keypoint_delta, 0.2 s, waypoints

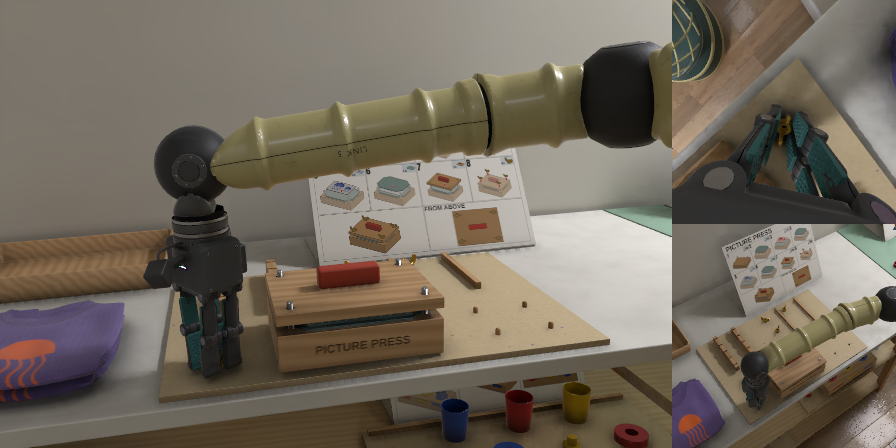R -162 346 709, 1 100 0, -68 1 73, 18. Base. Camera 376, -1 26 97, 100 4 0

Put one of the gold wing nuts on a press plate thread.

R500500500489501513513501487 B500500500
